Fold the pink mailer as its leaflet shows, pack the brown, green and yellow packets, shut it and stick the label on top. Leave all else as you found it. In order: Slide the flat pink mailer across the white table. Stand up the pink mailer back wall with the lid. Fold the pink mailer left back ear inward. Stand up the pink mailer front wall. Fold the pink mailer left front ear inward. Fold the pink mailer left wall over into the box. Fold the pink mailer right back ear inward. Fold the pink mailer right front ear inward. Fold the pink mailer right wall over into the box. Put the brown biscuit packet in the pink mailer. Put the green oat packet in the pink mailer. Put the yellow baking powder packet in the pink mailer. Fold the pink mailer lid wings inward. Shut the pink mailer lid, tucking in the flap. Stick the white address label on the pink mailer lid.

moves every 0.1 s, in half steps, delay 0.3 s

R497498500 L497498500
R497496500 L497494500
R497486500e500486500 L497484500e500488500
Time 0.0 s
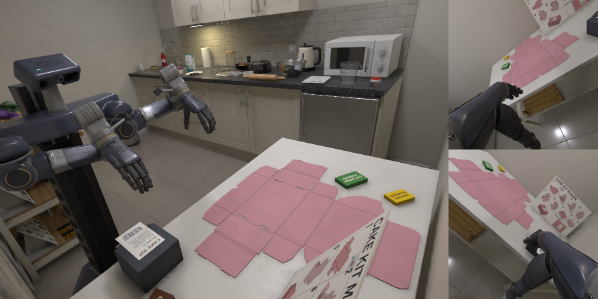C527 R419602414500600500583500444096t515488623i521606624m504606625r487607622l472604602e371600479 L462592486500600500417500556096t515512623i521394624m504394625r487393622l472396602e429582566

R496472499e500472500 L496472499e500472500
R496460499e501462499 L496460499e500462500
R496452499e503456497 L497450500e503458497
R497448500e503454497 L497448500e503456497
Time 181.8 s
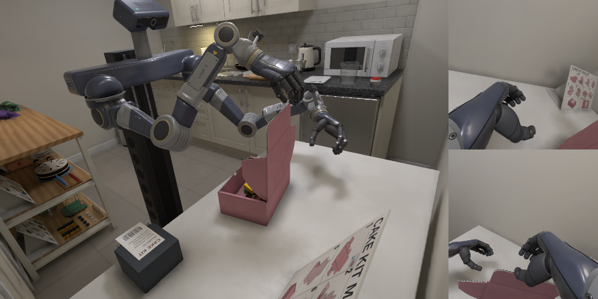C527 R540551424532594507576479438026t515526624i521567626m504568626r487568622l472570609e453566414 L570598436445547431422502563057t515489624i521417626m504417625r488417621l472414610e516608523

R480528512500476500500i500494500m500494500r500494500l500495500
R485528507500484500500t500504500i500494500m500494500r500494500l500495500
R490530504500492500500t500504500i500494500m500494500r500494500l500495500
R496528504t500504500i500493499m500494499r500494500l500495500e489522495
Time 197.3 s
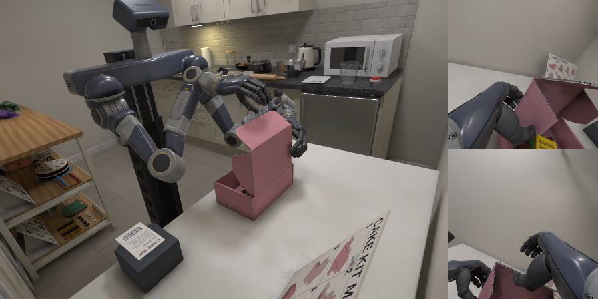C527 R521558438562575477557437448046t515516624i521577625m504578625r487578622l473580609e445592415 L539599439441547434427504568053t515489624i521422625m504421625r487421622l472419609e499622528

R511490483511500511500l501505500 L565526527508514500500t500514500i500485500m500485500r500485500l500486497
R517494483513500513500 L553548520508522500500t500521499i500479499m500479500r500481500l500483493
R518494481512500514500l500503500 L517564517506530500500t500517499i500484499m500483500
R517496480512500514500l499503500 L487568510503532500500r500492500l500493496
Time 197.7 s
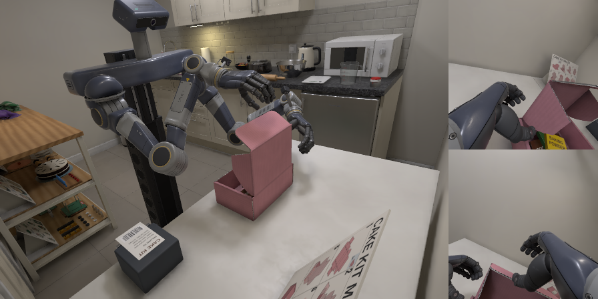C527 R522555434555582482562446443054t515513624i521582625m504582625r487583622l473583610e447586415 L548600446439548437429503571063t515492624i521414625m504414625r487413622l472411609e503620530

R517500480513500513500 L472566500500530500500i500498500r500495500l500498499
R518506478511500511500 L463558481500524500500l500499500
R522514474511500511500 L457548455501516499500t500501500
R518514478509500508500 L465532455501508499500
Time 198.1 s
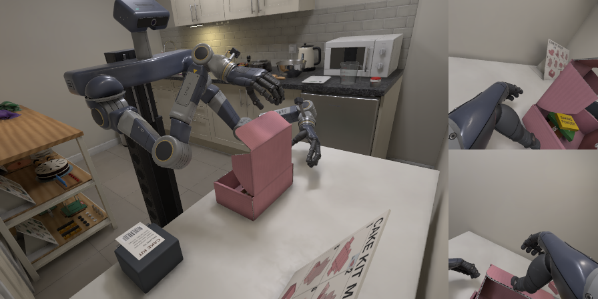C527 R527555430544589492568461437062t515509624i521585625m504586625r487586622l473588609e451580416 L550616450425549456449500586096t515511623i521394624m504394625r487394622l472396602e510615528

L483512478
hold
hold
hold
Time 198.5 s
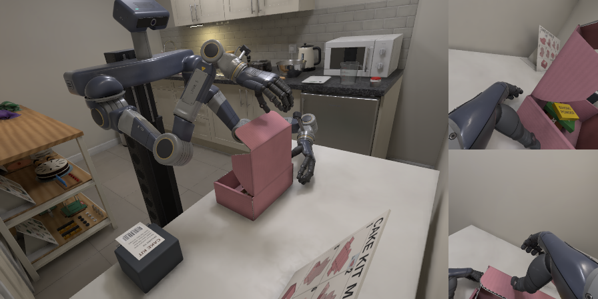C527 R531558426538592498570469435062t515509624i521585625m504586625r487586622l472588609e452579416 L544624442422550463457500590096t515513623i521394624m504394625r487393622l472396602e509615525

R499500499
hold
L499500499
hold
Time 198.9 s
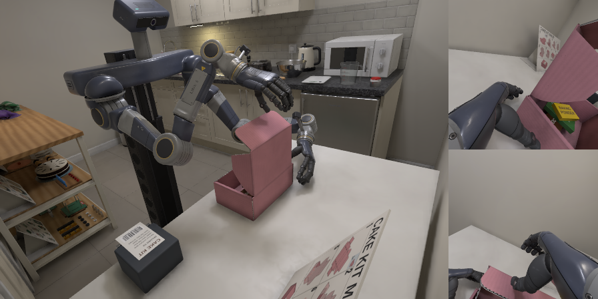C527 R531557426539592497570469435062t515509624i521585625m504586625r487586622l472588609e452579416 L544623443422550462456500590096t515512623i521394624m504394625r487393622l472396602e508615525

hold
hold
R487524504506498506500 L489498506
R480548509511498511500 L483498512
R476554513513498515500 L482498513
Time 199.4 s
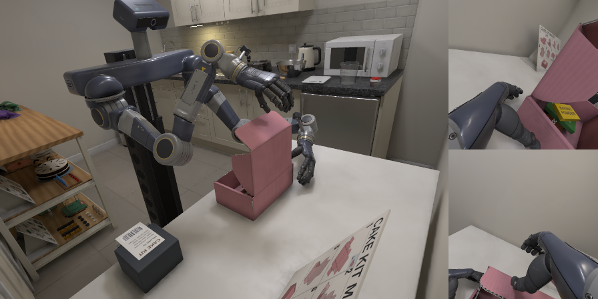C527 R531558426539592497570469435062t515509624i521585625m504586625r487586622l472588609e452579416 L544624442422550462456500590096t515512623i521394624m504394625r487393622l472396602e508615525

R475552517513500515500t500502500i500498500m500497500r500497500l500497500e490524502 L480498512
R476554519514500517500t500506500i500497500m500499500e492522503 L480498512499498499500
R479556519513500518500t501512500i500494500m500497500r500494500l500495500e493524507 L483498512
R476558524503500520500t501524497i500487499m500494499r500495500l500495500 L490498507
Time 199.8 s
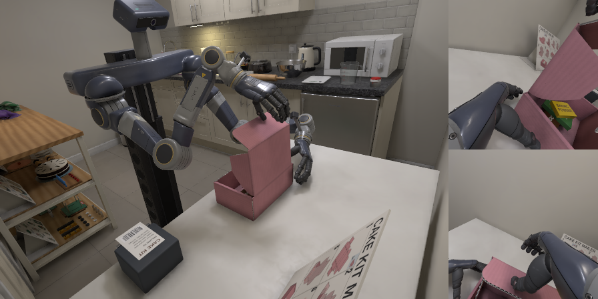C527 R528566428532595504572478435062t515509624i521585625m504586625r487586622l472588609e450584417 L541623444422550462456500590096t515512623i521394624m504394625r487393622l472396602e506617526

R469560532490502519500t502527494i500485498m500491499l500497500 L494498503
R465554533482502502500t501514497i500491499r500494500l500495500
R464552532479500488500t499484502i500504501m500501501r500501500l500501500
R467558529481500482500t499479503i500507501m500504501r500502500
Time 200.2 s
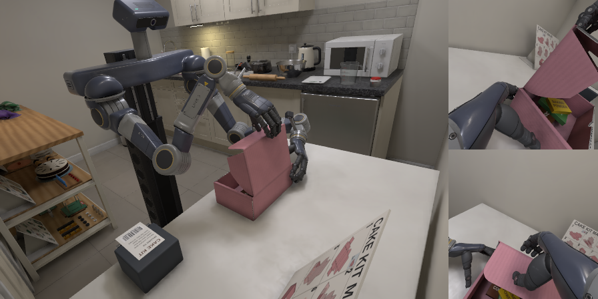C527 R522580434517598510574494433039t516525623i521577625m504580624r487580622l473581610e448590419 L538623446423550461455501589096t515512623i521394624m504394625r487393622l472396602e503620528

R472562523483500480500t498479502i500508501
R475556520480500478500t499488500e442558502 L499500499
R476548519477500475500t499499500i499500500r500498500l500498500
R478542517477500475500t500514499i500495499r500495500l500495500 Li500501500
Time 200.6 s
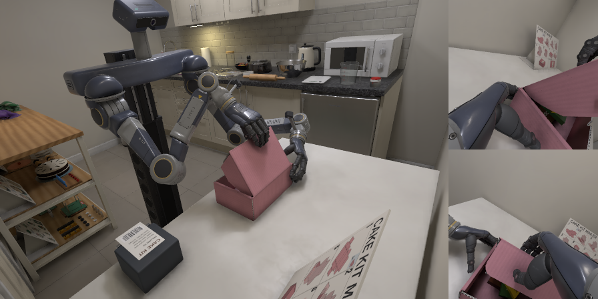C527 R515590439524597497573480434047t516517624i521579625m504579625r487579622l473581610e442600420 L538623447423550461455501589096t515512623i521393624m504394625r487393622l472396602e503620528

R482536516480500478500t500516499
R489522509487500485500r500499500 Li500501500
Rt501509500i500496500m500497500r500498499 Li500499500
Rr500497499
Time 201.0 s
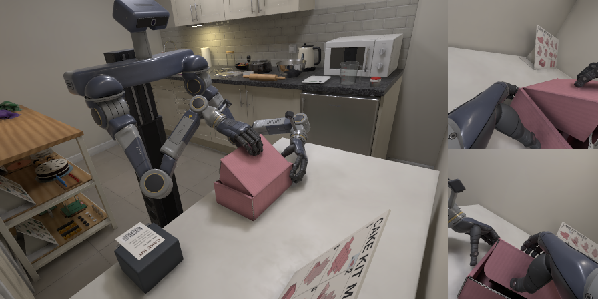C527 R511602444542589480566455440057t515509624i521580625m504581625r487580622l473578610e426614422 L538623446423550461455501589096t515512623i521395624m504394625r487393622l472396602e503620528

Rr500497499
hold
R497502503501500501500t500504500i500498500m500499500r500499500
R490510507504500504500t500501500i500499500r500500501
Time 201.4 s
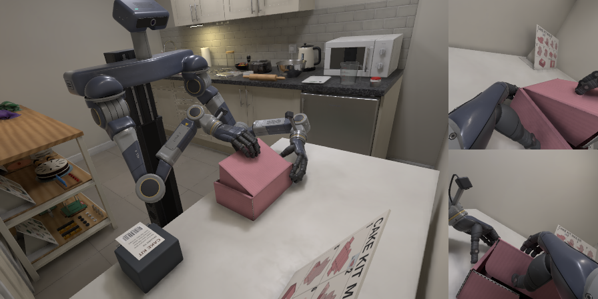C527 R510603444546586477564450442052t515513624i521579625m504581625r487579621l473577610e425616422 L538624446423550461455501589096t515512623i521394624m504394625r487393622l472396602e503620528

R486514512507500507500t500499500i500501500m500501500r500501500l500501500
R486512512507500507500t500498500i500502500m500502500r500502500l500503500
R486512512507500510500t500497500i500504500m500503500r500503500l500504500
R485520513512500514500t500495500i500506500m500504500r500506500l500507500
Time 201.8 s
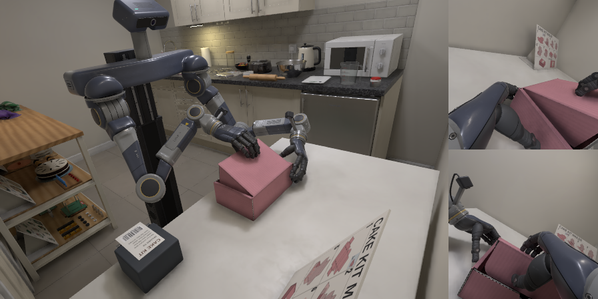C527 R509605445544587479565453441054t515512625i521580625m504582626r487581622l473577610e424616423 L538624446423550461455501589096t515512623i521394624m504394625r487393622l472396602e503620528

R483528514514500517500i500505500m500503500r500505500l500508500
R480530517516500518500l500506500
R479526519516500515500i500501500m500498499r500501500l500503500e500502506
R482520516511500511500l500501500
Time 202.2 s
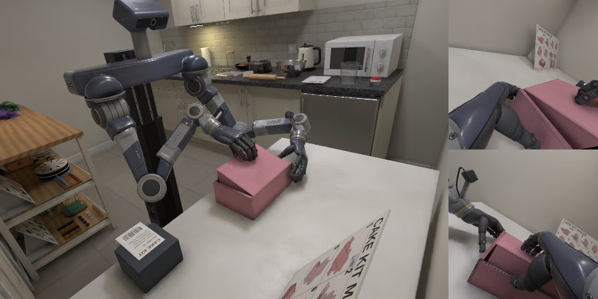C527 R507608447538591484568461438062t515509625i521584625m504588626r487585622l473582610e425617424 L538623446423550461455501589096t515512623i521394624m504394625r487393622l472396602e503620528

R486514509507500507500m500497500r500499500
R490510507504500504500
R493512504503500506500m500493500
hold
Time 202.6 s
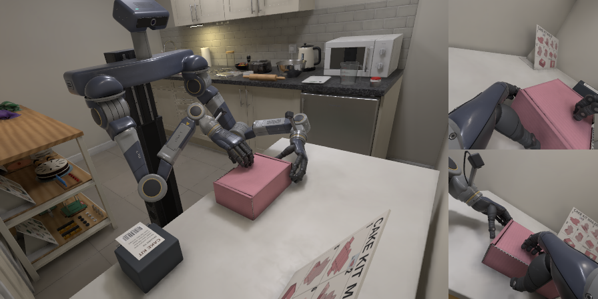C527 R502614451527596494572475435067t515507625i521587625m504590625r487588622l473588609e425618426 L538623446423550461455501589096t515512623i521394624m504394625r487393622l472396602e503620528

Rm499489500
R496508501m499488500r500497500
R494502503m499487500
R494500503m499486500
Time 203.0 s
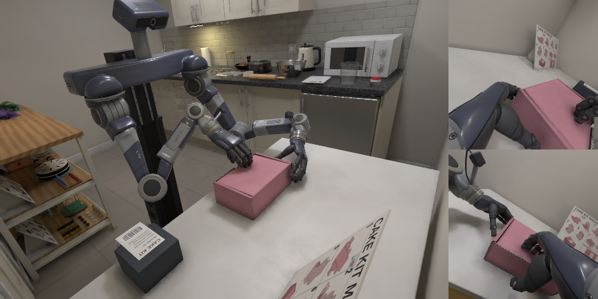C527 R501614452526596495572477435069t515506625i521587625m505594625r487589622l473589609e425618427 L538624446423550461455501589096t515512623i521394624m504394625r487393622l472396602e503620528

R497496503m500487500
R499494501m500489500r500501500
R499494499
Rm500499501
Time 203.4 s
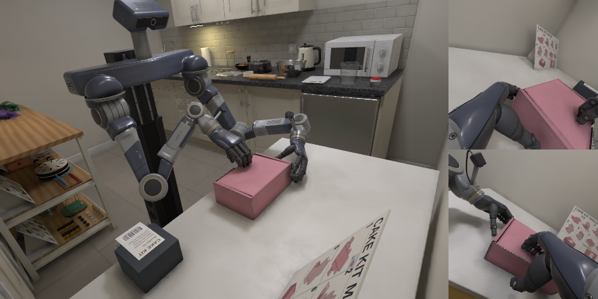C527 R501614452525597495573478435066t515506625i521587625m504587625r487586622l473589609e426617427 L538624446423550461455501589096t515512623i521394624m504394625r487393622l472396602e503620528

Rm500506501
Rm500508500
hold
R497490500 L506494500501500499500t500491501i500505501m500505500r500506500l500504502
